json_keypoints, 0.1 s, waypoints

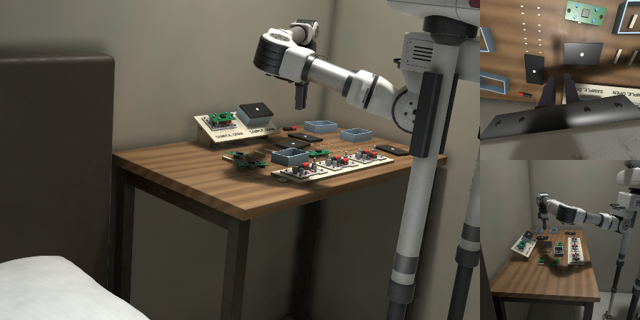R 724 -177 126, -1 -5 -100, -30 95 -4, 17. Base. Camera -515 1357 480, 67 -70 -27, -70 -71 9
{"arm": {"points": [726.0, -171.8, 245.7, 730.1, -195.1, 126.6, 718.8, -159.9, 125.0]}, "base": [0.0, 0.0, 0.000]}

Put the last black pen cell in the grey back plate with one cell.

{"arm": {"points": [765.5, -167.9, 252.3, 779.6, -187.6, 133.4, 755.8, -159.4, 131.6]}, "base": [-0.4, -0.1, 0.000]}
